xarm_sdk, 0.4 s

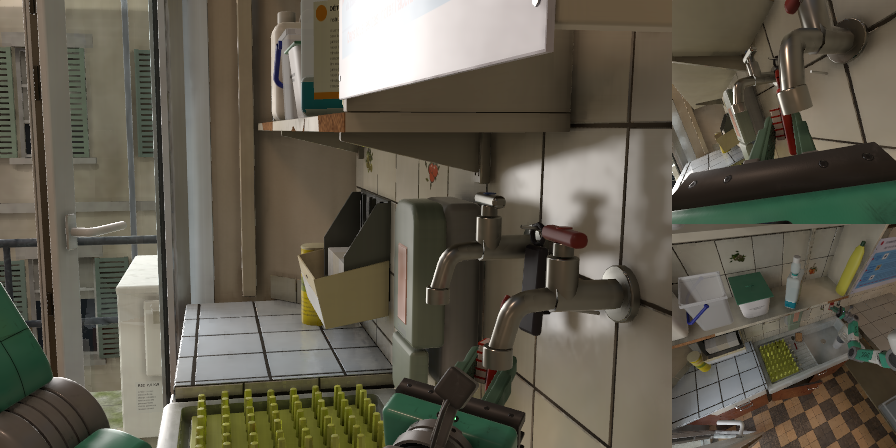R -97 -591 268, 71 -64 31, -65 -76 -9, 23. Base. Camera -696 -336 493, 98 -17 -14, -17 -99 0
arm.set_servo_cartesian([-97.0, -591.0, 267.7, -15.2, -71.0, 154.1])
arm.set_gripper_position(178)
base.move(0.0, 0.0, 0.0)

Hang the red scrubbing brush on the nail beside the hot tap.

arm.set_servo_cartesian([-109.5, -633.9, 270.5, -13.8, -70.8, 154.2])
arm.set_gripper_position(0)
base.move(0.1, -0.1, 0.0)
